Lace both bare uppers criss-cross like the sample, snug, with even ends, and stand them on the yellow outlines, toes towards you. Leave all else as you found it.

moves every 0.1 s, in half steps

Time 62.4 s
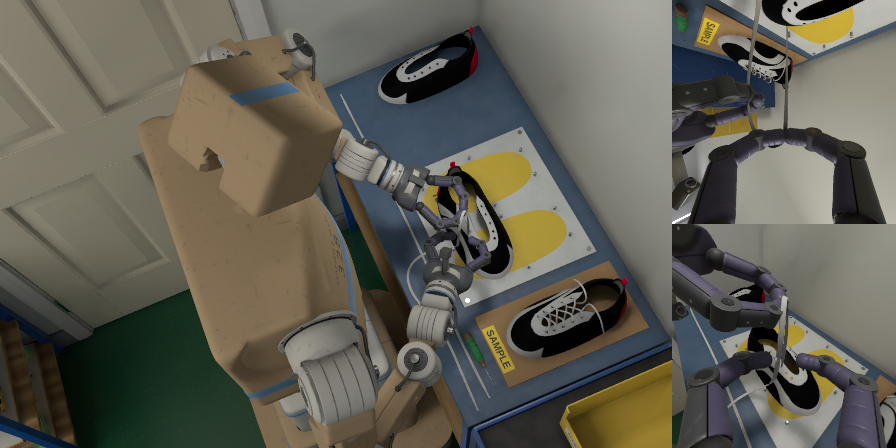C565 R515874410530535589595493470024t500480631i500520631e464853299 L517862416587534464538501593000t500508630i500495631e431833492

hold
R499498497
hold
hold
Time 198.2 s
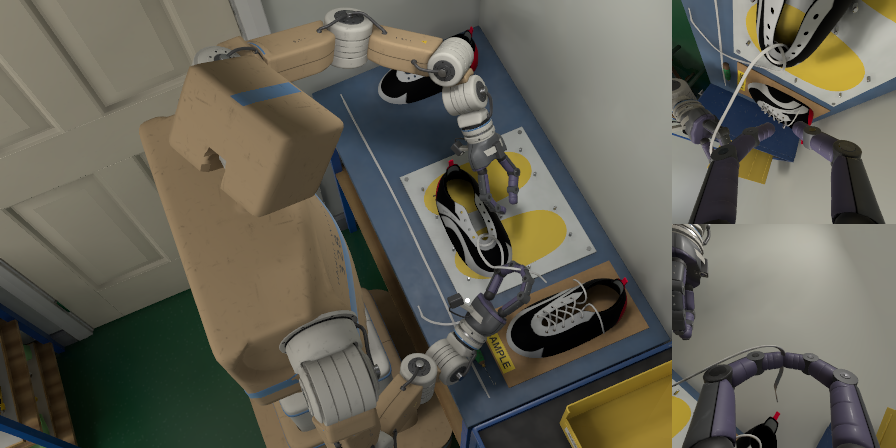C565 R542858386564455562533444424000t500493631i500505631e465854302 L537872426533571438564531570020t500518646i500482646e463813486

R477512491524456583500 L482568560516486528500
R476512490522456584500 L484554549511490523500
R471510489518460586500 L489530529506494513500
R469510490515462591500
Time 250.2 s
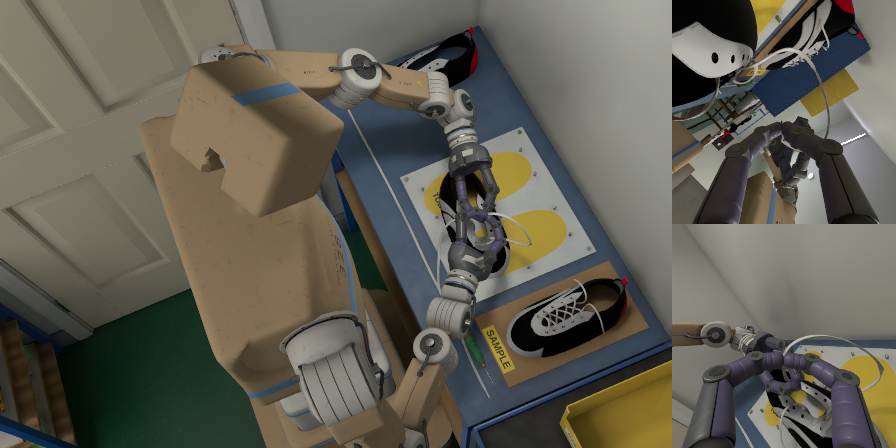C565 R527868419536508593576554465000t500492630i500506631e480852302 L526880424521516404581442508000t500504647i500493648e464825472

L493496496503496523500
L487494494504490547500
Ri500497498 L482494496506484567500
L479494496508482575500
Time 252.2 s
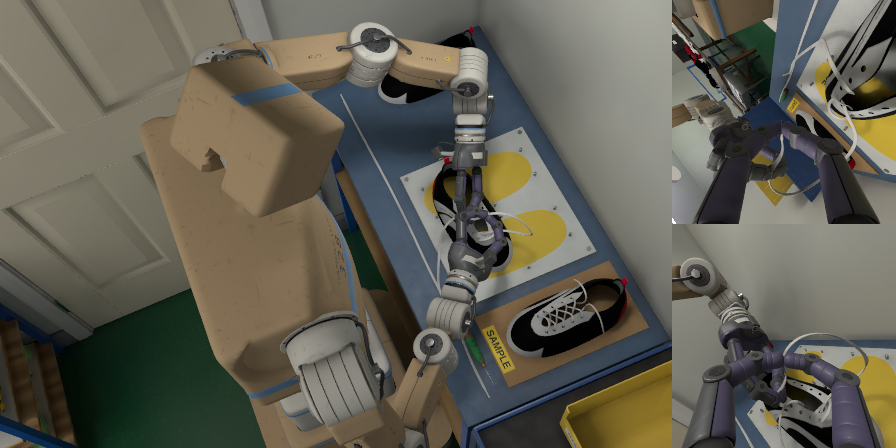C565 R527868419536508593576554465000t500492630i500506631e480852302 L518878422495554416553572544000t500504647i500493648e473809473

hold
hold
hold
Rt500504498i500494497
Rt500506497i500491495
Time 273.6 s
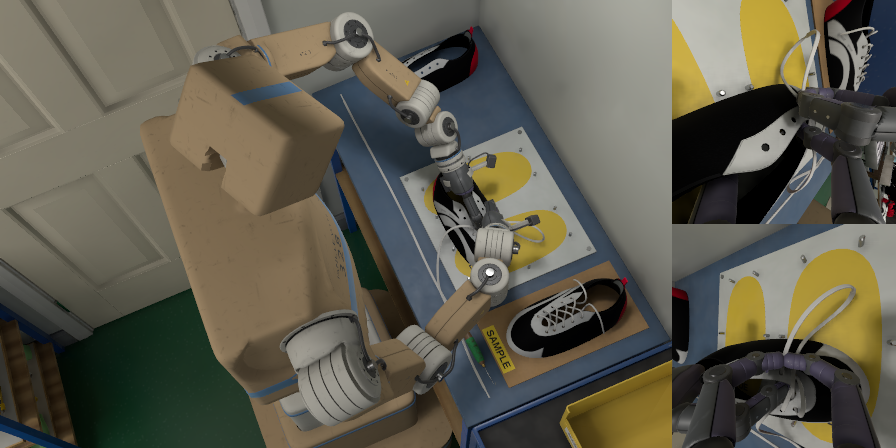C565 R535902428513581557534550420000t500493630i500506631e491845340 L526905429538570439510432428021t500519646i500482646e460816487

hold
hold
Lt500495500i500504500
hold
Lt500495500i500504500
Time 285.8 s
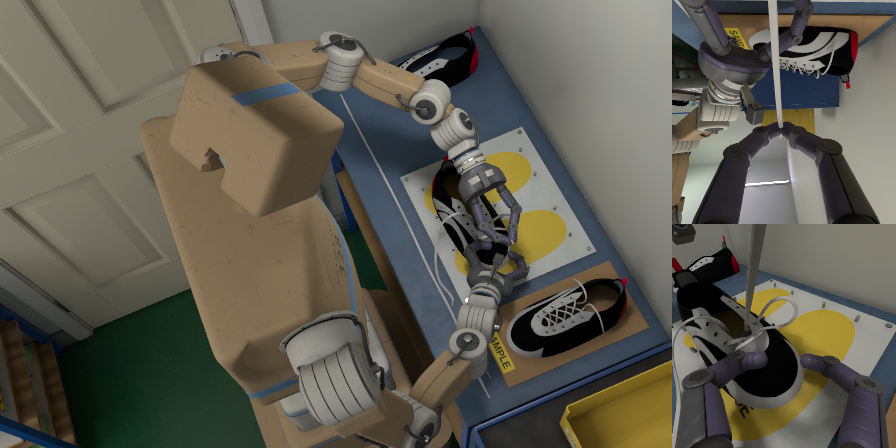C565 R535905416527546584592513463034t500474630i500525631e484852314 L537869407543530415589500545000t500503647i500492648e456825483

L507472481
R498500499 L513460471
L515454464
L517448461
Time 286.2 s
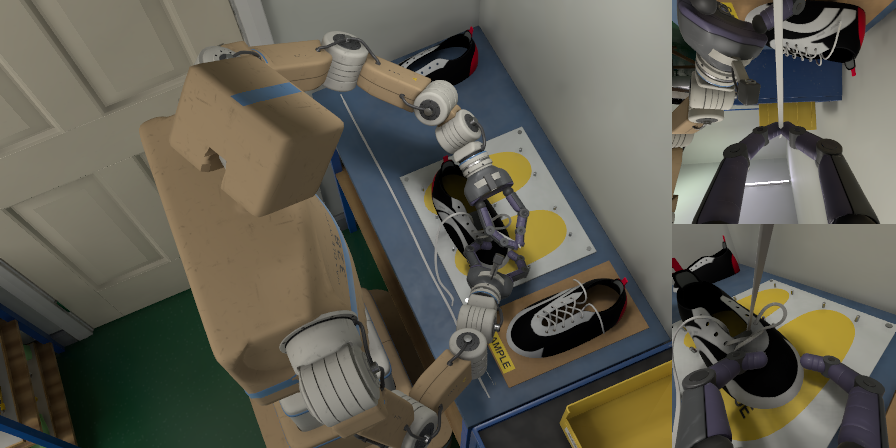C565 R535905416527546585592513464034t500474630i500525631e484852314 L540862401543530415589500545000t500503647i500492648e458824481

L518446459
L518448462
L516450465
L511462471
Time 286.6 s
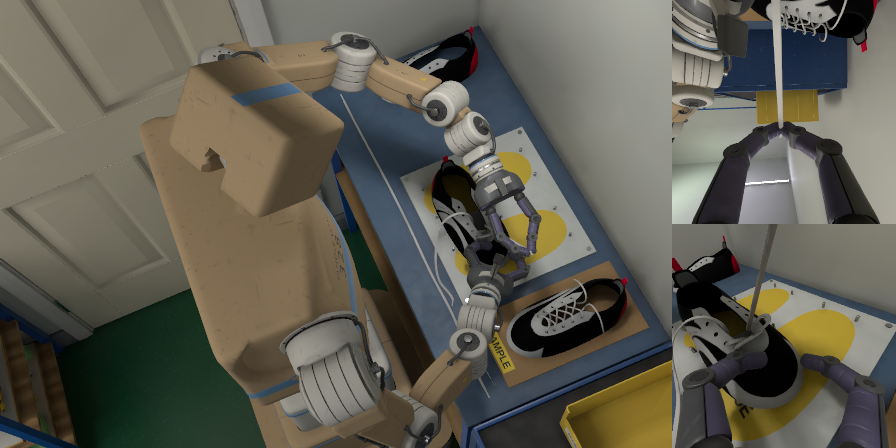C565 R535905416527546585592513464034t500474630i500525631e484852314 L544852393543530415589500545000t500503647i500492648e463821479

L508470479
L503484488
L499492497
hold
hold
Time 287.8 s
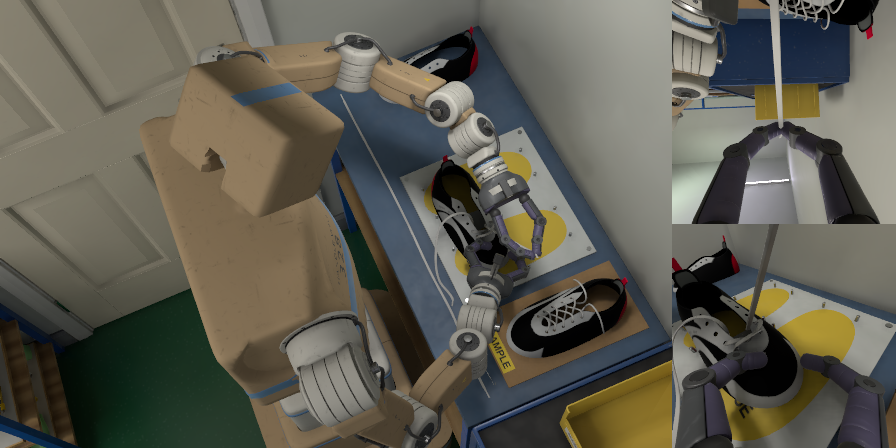C565 R535905416527546585592513464034t500474630i500525631e484852314 L545848391543530415589500545000t500503647i500492648e465819477

L500488493
L500490493
L500490493
L500490496
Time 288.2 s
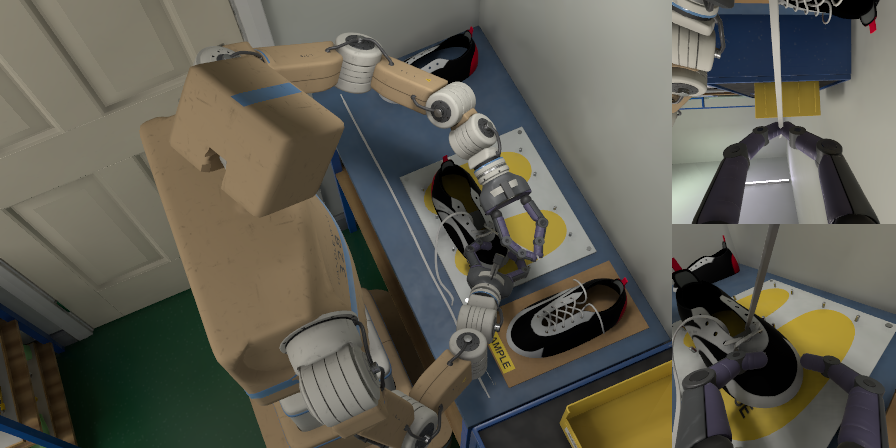C565 R535905416527546585592513463034t500474630i500525631e484852314 L545847389543530415589500545000t500503647i500492648e466818476

L500490496
R498500499 L499490495
L500490493
L500490493
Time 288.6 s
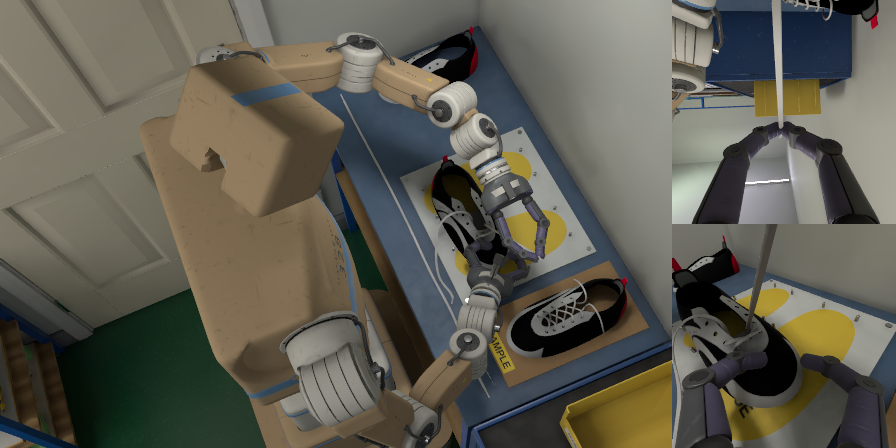C565 R535905415527546585592513464034t500474630i500525631e484852314 L546845388543530415589500545000t500503647i500492648e467818476

L496500502
L495502504
hold
hold
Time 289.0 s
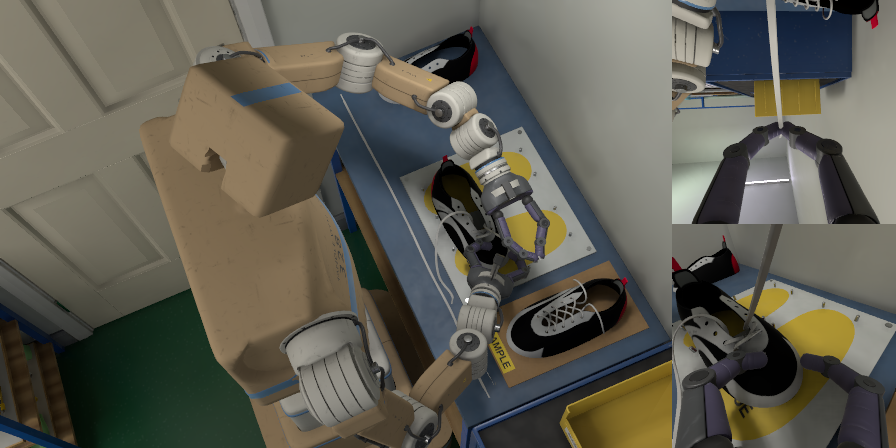C565 R535905415527546585592513464034t500474630i500525631e484852314 L546846389543530415589500545000t500503647i500492648e467818476

hold
hold
L497500501
L496502502
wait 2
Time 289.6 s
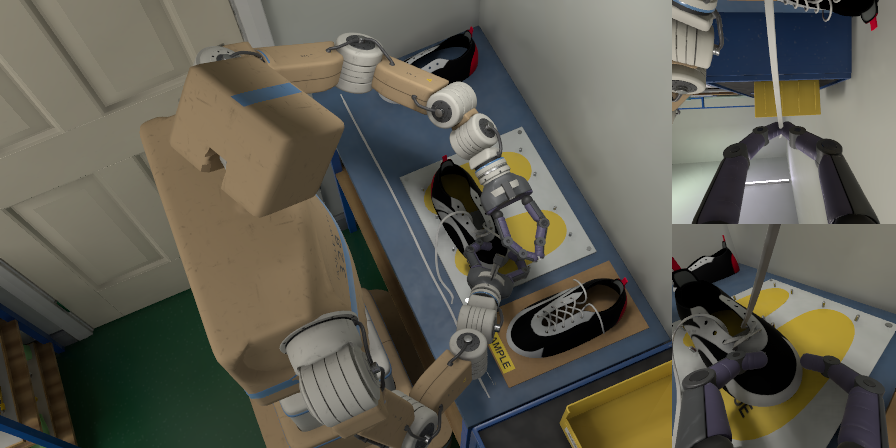C565 R535905415527546585592513464034t500474630i500525631e484852314 L546846389543530415589500545000t500503647i500492648e466818476

R497500501
hold
hold
R494486491
R492474483
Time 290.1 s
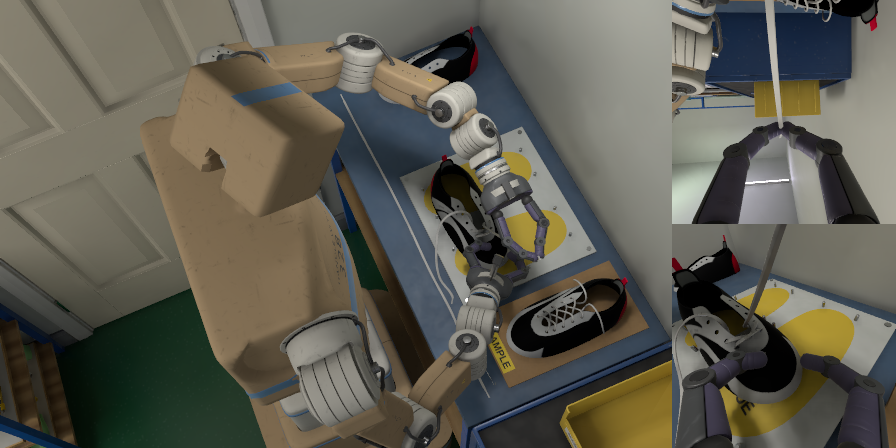C565 R534904414527546584592513463034t500474630i500525631e484852313 L546846389543530415589500545000t500503647i500492648e466818476

R497466477
R506466475500500493500
R512460470497500463500
R516448463494502429500t500505500i500495500 L499496497
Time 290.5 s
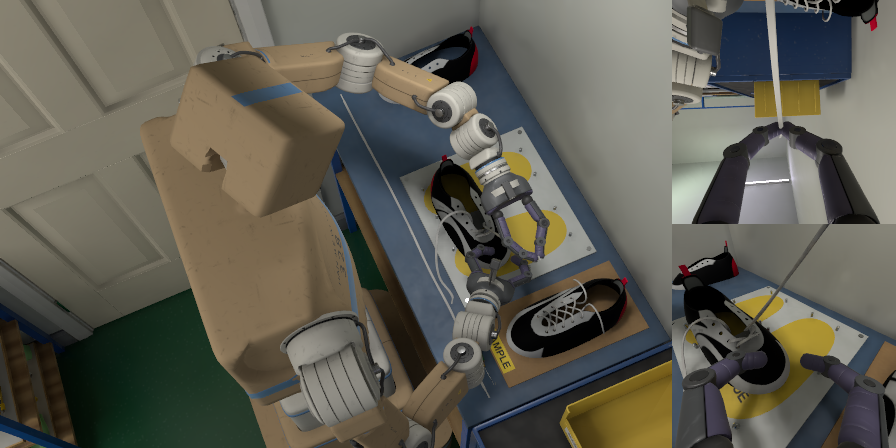C565 R536897409535543583593496463034t500474630i500525631e481852307 L546846389543530415589500545000t500503647i500492648e466818476

R513444459489502407500t500502499i500497499 L504494490500498500500
R512444461486504400500t500504500i500496500 L508494484
R514448462484508396500t500501499i500498499 L511494481500498500500
R514448462480510394500t500502500i500498500 L513494482
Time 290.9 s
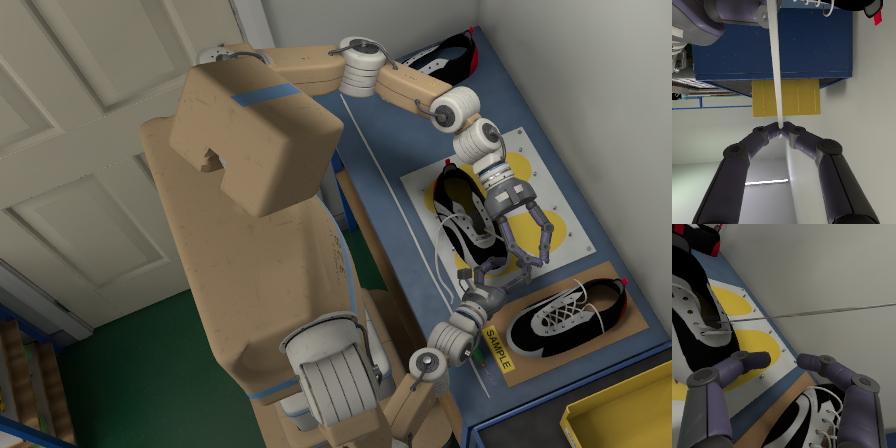C565 R540885400559519578566433466026t500478630i500521630e472853300 L548846386544530415589500546000t500503647i500492648e468818473

R512448465478514395500t500500499i500497499 L507494488500498500500
R508450467477516399500t500501500i500500501
R506452471476520401500i500498500 L497496501
R506452471476522401500i500501501
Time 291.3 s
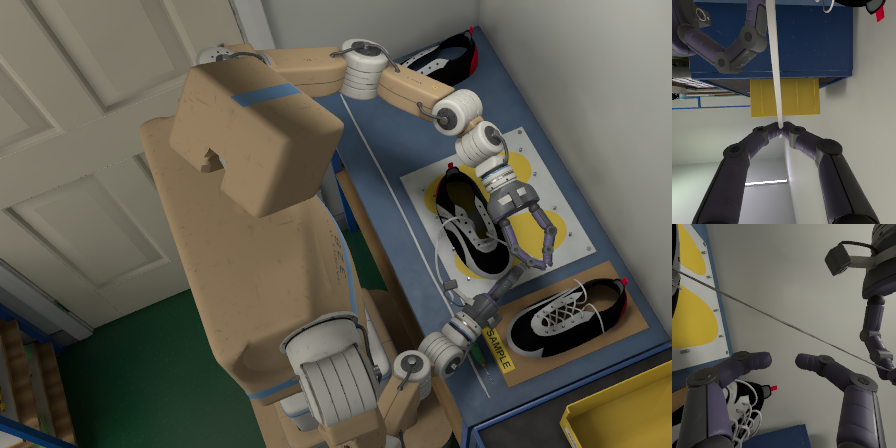C565 R542876394569490571511404476024t500479630i500520630e470853301 L549845385544530415589500546000t500503647i500492648e469818472

R503450472472526403500
R502450473471532405500
R500448474467538400500
R498446476466542399500
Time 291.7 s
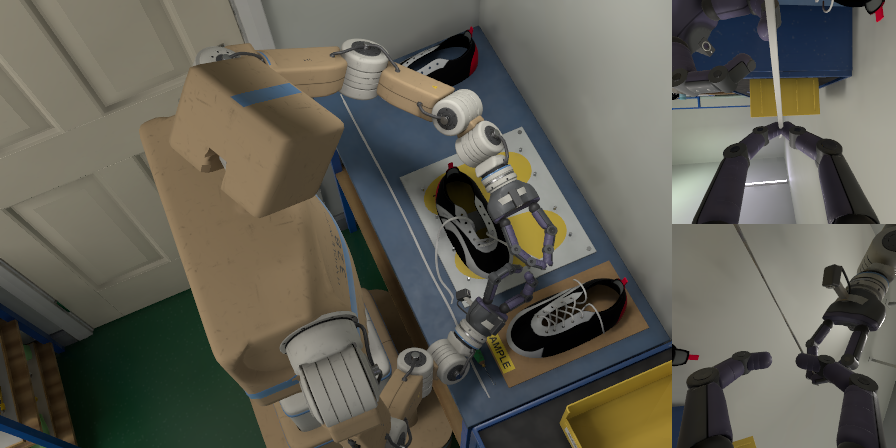C565 R543864388563454562437423508024t500479630i500520631e472854308 L549845385544530415589500547000t500503647i500492648e469818472

R497456482473536418500
R497468489482526445500
R497482493492512474500
R498492496498504492500
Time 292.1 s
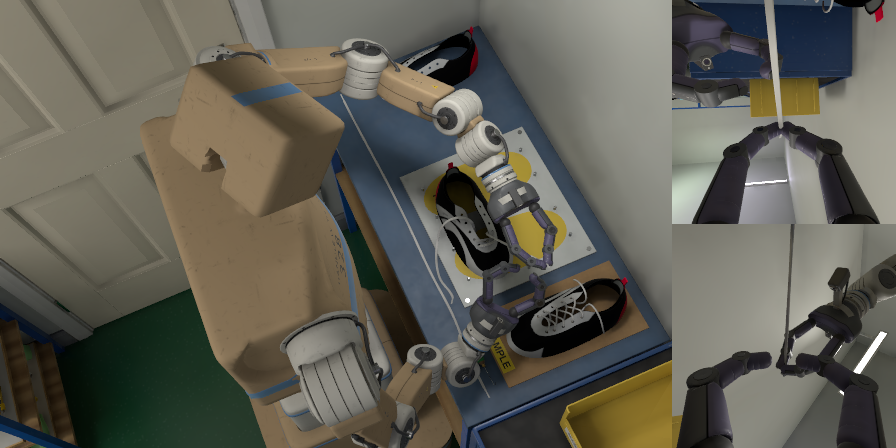C565 R543858385555441560418450527024t500479630i500520631e476854314 L549845385544530415589500547000t500503647i500492648e469818472

hold
hold
hold
R505486510
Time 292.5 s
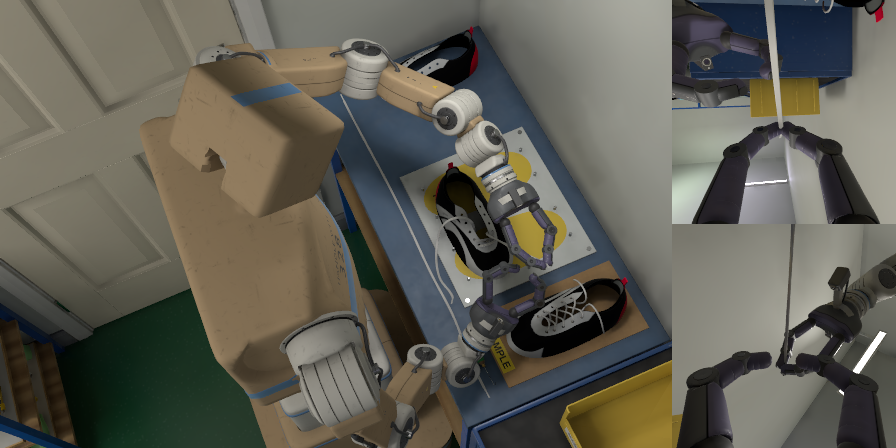C565 R543858385555441559418450527024t500479630i500520631e475854315 L549845385544530415589500547000t500503647i500492648e469818472

R513478522499498502500t500505500i500495500
R516476528
R514482527i500495500
R507488516t500503500i500495500
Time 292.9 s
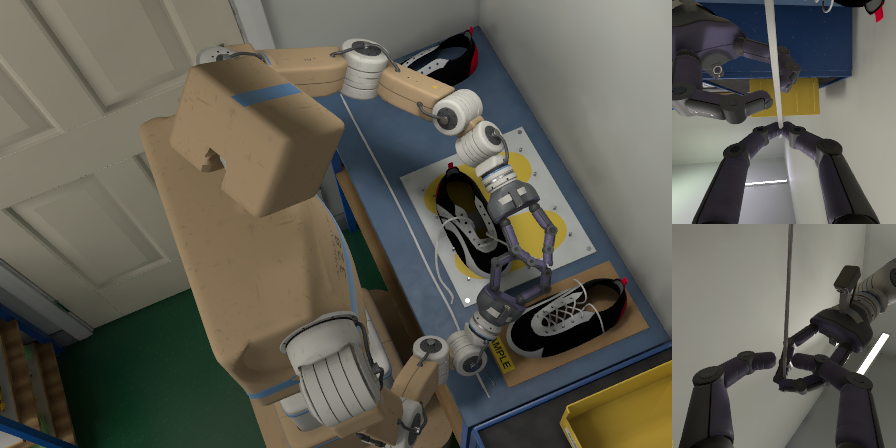C565 R546855391555442560418450526015t500484630i500515631e479853316 L549845385544530415589500547000t500503647i500492648e469818472

R501494505i500495500
Rt500503500i500495500
Rt500503500i500495500
Rt500504500i500495500
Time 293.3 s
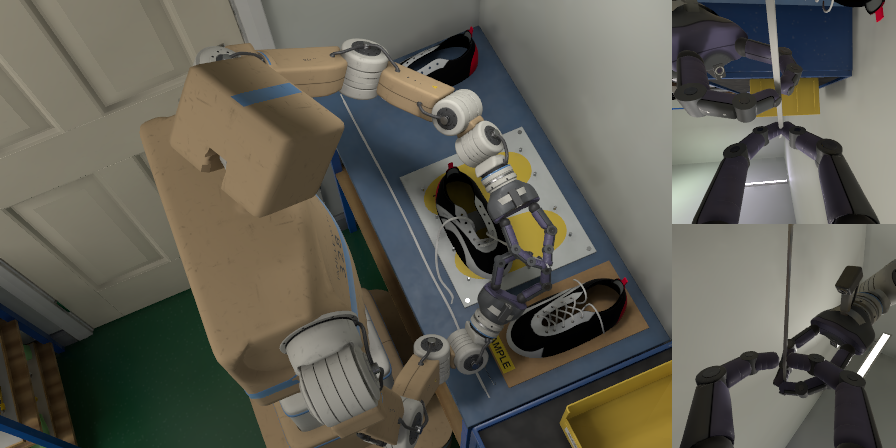C565 R546854391555442560418450526006t500488630i500510631e479853316 L549845385544530415589500547000t500503647i500492648e469818472

Rt500504500i500495500
Rt500504500i500495500
Rt500504500i500494500
Rt500504500i500494499
Rt500505500i500494499
Rt500502498i500496497
Rt500504497i500492495
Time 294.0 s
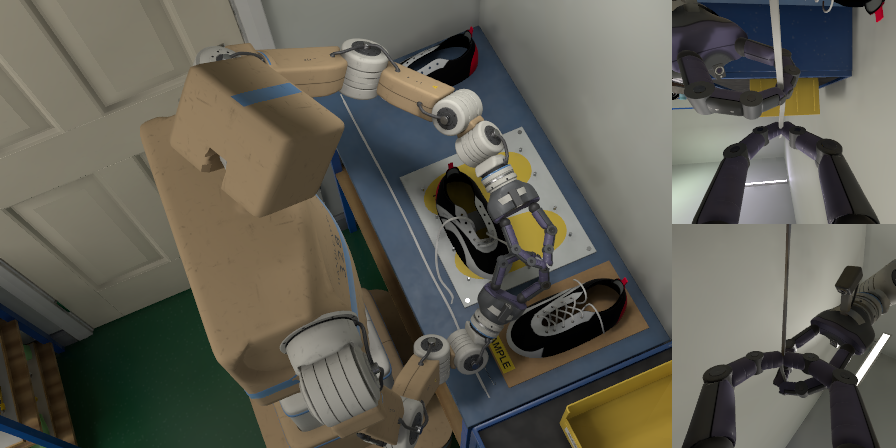C565 R546855391555442560418450526000t500491631i500505632e479853316 L549845385544530415589500547000t500503647i500492648e469818472

Rt500506495i500489493
Rt500507495i500489493
Rt500507496
hold
R496496500
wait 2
R497498501
hold
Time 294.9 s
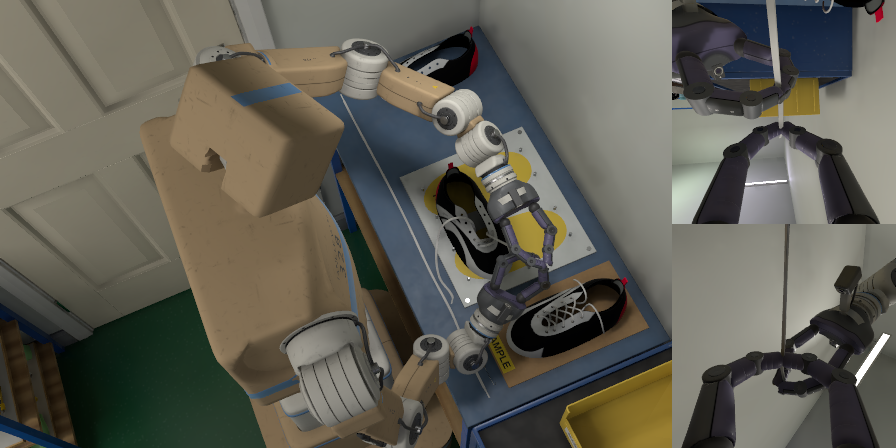C565 R546854391555442560418450526000t500492631i500504631e479853316 L549845385544530415589500547000t500503647i500492648e469818472

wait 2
Lt500491495i500515493
Lt500501498i500505496
Lt500511499i500494498
Lt500515500i500490500
Lt500514500i500489500
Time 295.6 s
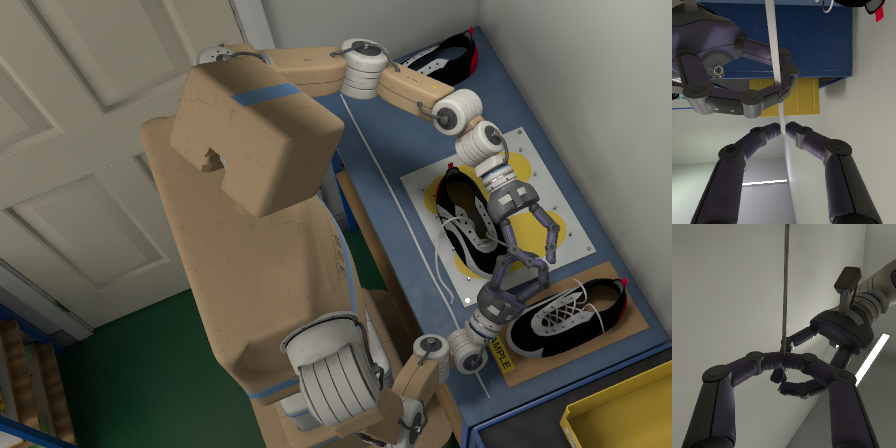C565 R546855391555442560418450526000t500492631i500504631e479853316 L549845385544530415589500547008t500512646i500488646e469818472

Lt500507500i500493501
Li500498500
Lt500499500
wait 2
L493492503
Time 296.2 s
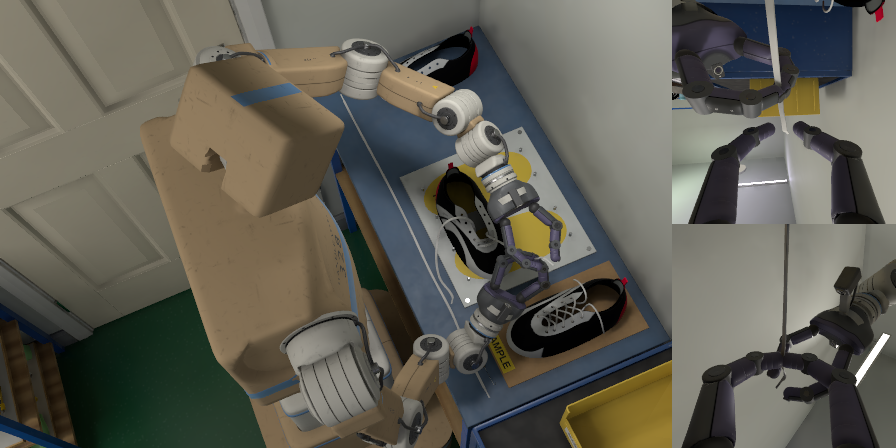C565 R546855391555442560418450526000t500492631i500504631e479853316 L549845385544530415589500547020t500519646i500482647e469818472

L488480512
R497498501502500501500 L481476528
R497498501502498504500 L476480546501500503500
R490508505510486525500 L474502569501496514500
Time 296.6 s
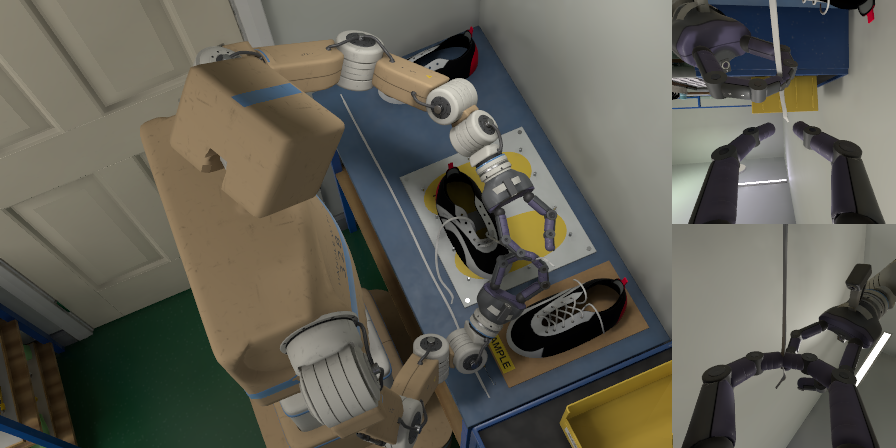C565 R546855391555442560418448526000t500492631i500504631e479853316 L546842390544531416588501547020t500519646i500482647e466817478

R481524512524466557500 L478526582504488533500
R477534514533454581500e483502459 L478546590506484544500
R477532514536452587500 L480554586507486542500
R479528511536456587500 L478564582508490540500
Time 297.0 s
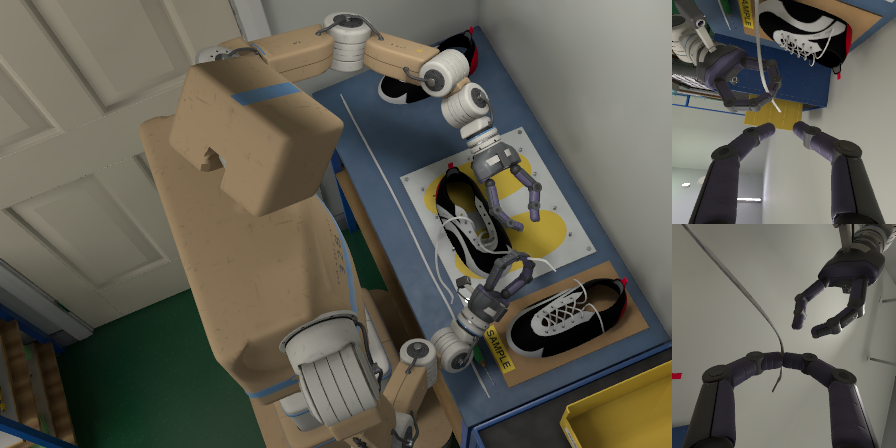C565 R543861394563458566452413491000t500492631i500504631e475854308 L542851409543545421581521556020t500519646i500482647e462814486

R481522507535462585500 L476568574510492537500
R482516506533466584500 L475572571514492534500
R485512505534468586500 L473574570517488534500
R486506503533472588500 L472576572520484533500
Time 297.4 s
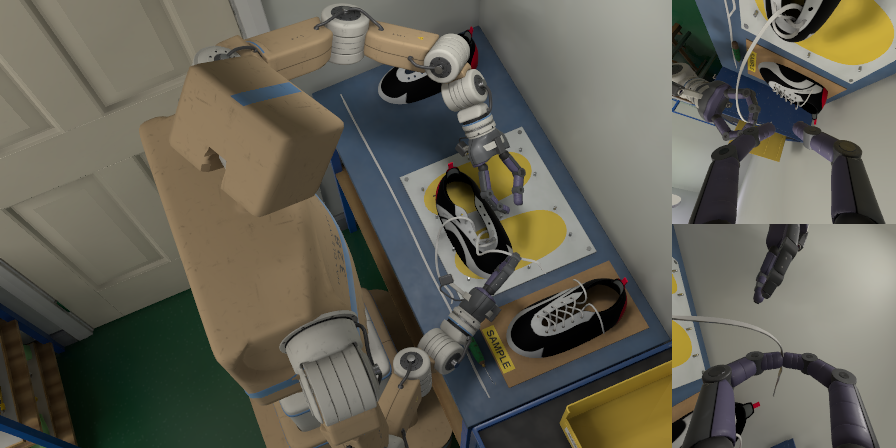C565 R539866396564479574514408462000t500492631i500504631e471853299 L538866424534561429569535563020t500519646i500482647e461812489

R488502500533474588500 L472574572522482532500
R488498497535476589500 L473570570523480531500
R489498495534480591500e510488464 L475566567524478529500
R484498495531482591500e516488465 L480550551520482524500
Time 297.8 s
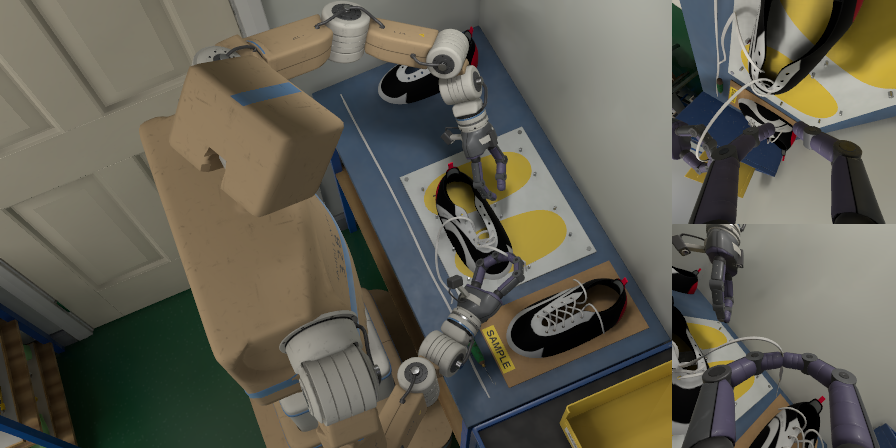C565 R537867397558500581569447450000t500492631i500504631e470851292 L533882440528578444551537577020t500519646i500482647e461811489

R484498495529486590500e519488469 L488522523
R481502493528488592500
R476504493526490596500
R472512492522494598500 L498496499
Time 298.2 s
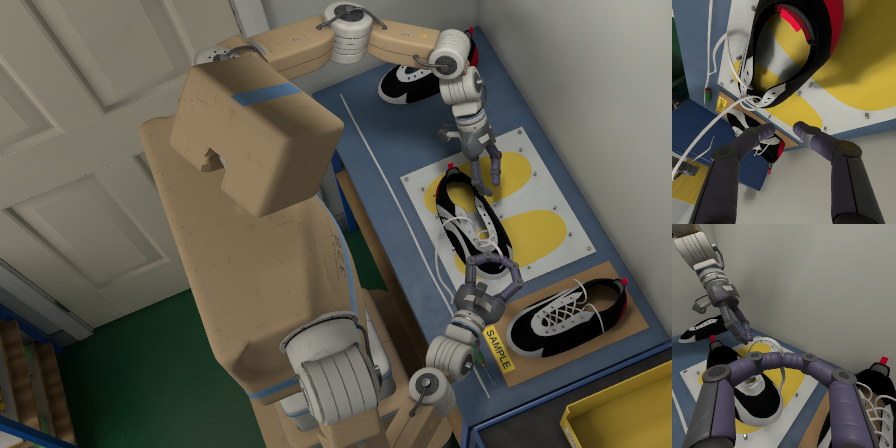C565 R533869396546516588587511453000t500492631i500504631e473848286 L531885443526582449547536581020t500519646i500482647e462811488

R465518493517500599500
R461524495511502593500
R457524497509500581500
R459520505507494554500
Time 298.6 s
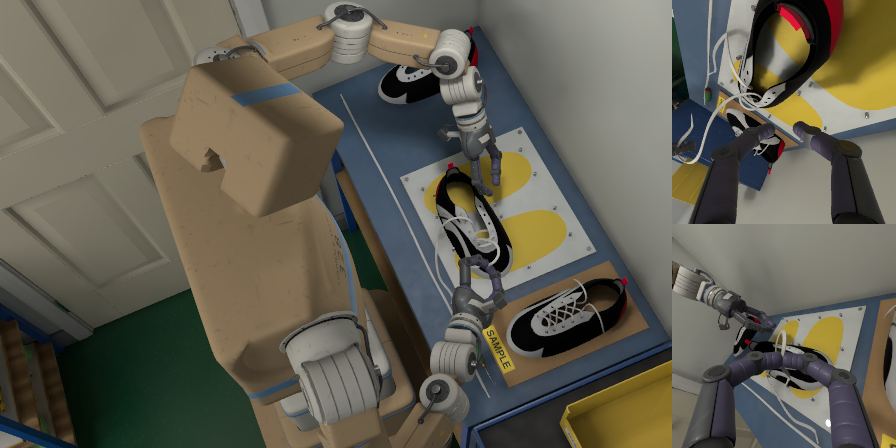C565 R525874395530532590561566456000t500492631i500504631e475847283 L531885443526582449547536581020t500519646i500482647e462811488

R463512515506484518500
R465504523506476483500
R468498530508470453500 L497498501
R471494536508466430500
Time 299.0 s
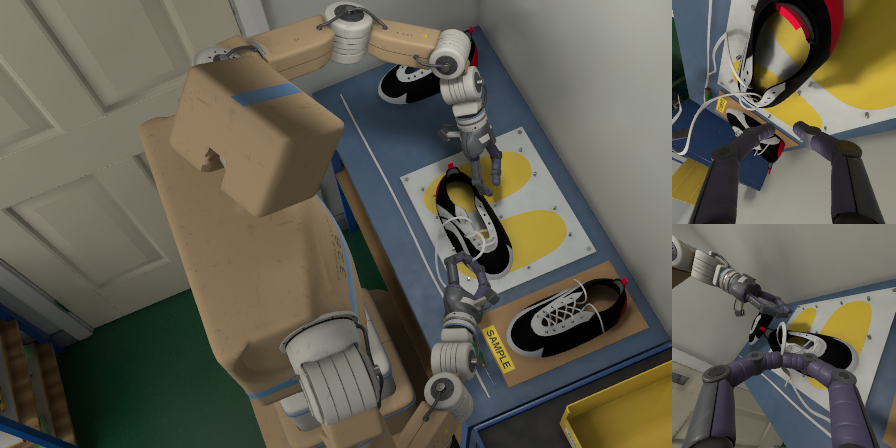C565 R518876399518527595571563469000t500492631i500504631e478847285 L532885443526582449547536581020t500519646i500482647e462811488

R473490540507462413500
R476488544508458399500
R477488545511458394500e562494533
R480492544510460396500
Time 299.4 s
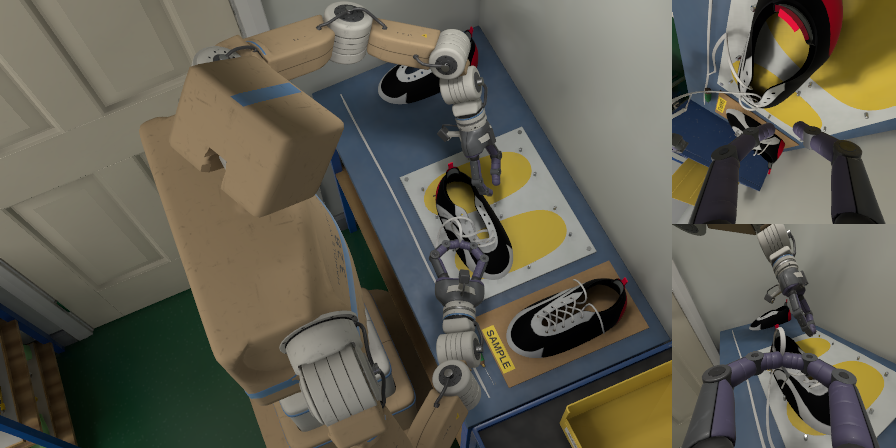C565 R513874409504515599600505496000t500492631i500504631e486847290 L531886443526582449547536581020t500519646i500482647e462811488

R482494541508464402500
R486500534507470420500
R487506529506476436500
R489516522504484458500
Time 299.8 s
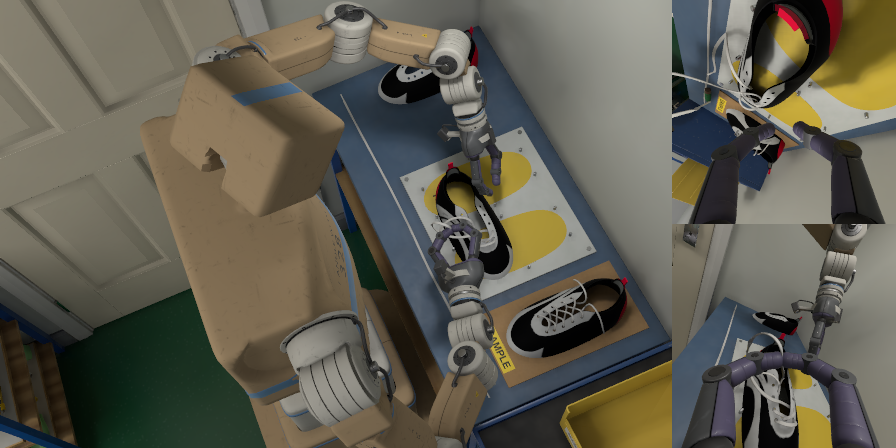C565 R510874416489512599583447515000t500492631i500504631e497845298 L532886443526582449547536581020t500519646i500482647e462811488

R489528514502492482500
R492528509499498495500
R495516504498500499500
R498506499
